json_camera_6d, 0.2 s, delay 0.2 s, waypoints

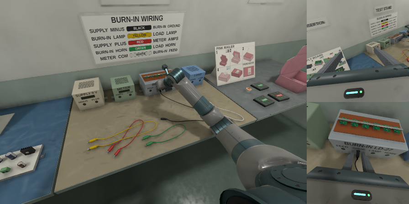R 47 -91 855, -24 13 96, 94 -22 27, 29. L -626 110 201, 4 -59 81, 99 12 4, 128. Base. Head -22 40. Camera 542, 0 -76 -65
{"right": {"position": [0.047, -0.091, 0.855], "rotation": [-0.247, -0.967, 0.068, 0.938, -0.222, 0.265], "gripper": 0.029}, "left": {"position": [-0.626, 0.110, 0.201], "rotation": [0.118, -0.798, -0.590, 0.992, 0.117, 0.040], "gripper": 0.128}, "base": [0.000, 0.000, 0.000], "head": [-0.381, 0.701]}

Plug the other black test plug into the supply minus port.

{"right": {"position": [0.050, -0.095, 0.846], "rotation": [-0.248, -0.967, 0.057, 0.937, -0.225, 0.269], "gripper": 0.029}, "left": {"position": [-0.627, 0.110, 0.201], "rotation": [0.119, -0.798, -0.591, 0.992, 0.118, 0.041], "gripper": 0.128}, "base": [0.000, 0.000, 0.000], "head": [-0.380, 0.701]}
